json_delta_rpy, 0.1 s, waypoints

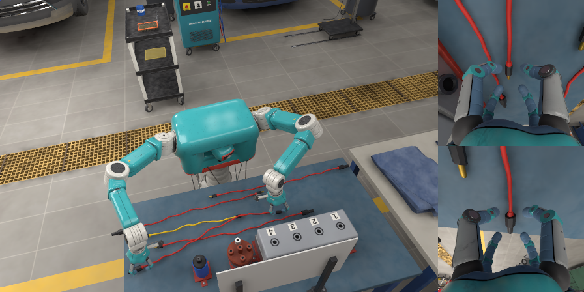R 579 -474 43, 4 -18 -98, 78 -61 15, 54, tips 0 -34 123, 34 0 123, 0 34 123, -34 0 123. L 509 156 44, 3 15 -99, -82 -56 -11, 44, tips 0 29 123, 29 0 123, 0 -28 123, -28 0 123. Base. Camera 1148 -230 1213, -68 15 -72, 28 96 -6

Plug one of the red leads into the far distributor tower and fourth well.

{"right": {"position": {"x": -1.1, "y": 6.5, "z": -28.3}, "rotation": {"roll": 0.0, "pitch": 0.1, "yaw": -0.6}, "thumb": {"thumb_x": 0.0, "thumb_y": 0.1, "thumb_z": 0.0}, "index": {"index_x": 0.3, "index_y": 0.0, "index_z": 0.1}, "middle": {"middle_x": 0.0, "middle_y": 0.3, "middle_z": 0.1}, "ring": {"ring_x": -0.4, "ring_y": 0.0, "ring_z": 0.1}}, "left": {"position": {"x": 1.0, "y": -13.1, "z": -28.6}, "rotation": {"roll": -0.2, "pitch": -0.4, "yaw": -2.5}, "thumb": {"thumb_x": 0.0, "thumb_y": 0.1, "thumb_z": 0.0}, "index": {"index_x": 0.3, "index_y": 0.0, "index_z": 0.1}, "middle": {"middle_x": 0.0, "middle_y": -0.3, "middle_z": 0.1}, "ring": {"ring_x": -0.3, "ring_y": 0.0, "ring_z": 0.1}}}
